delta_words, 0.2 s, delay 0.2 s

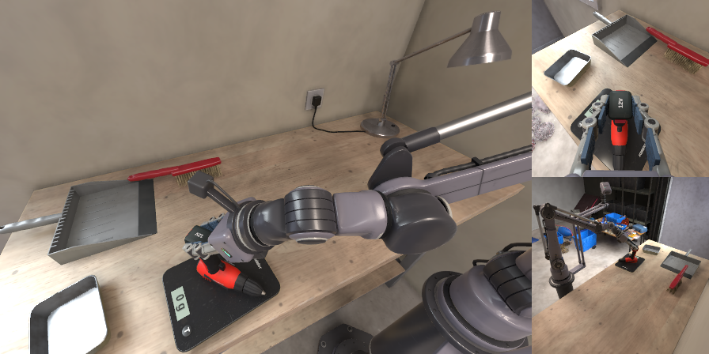R -115 333 213, -67 67 31, 42 -1 91, 37. Camera 494, 0 66 75, 100 0 0

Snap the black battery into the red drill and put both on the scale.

R right 1 down 3 tipaway 0 close 10
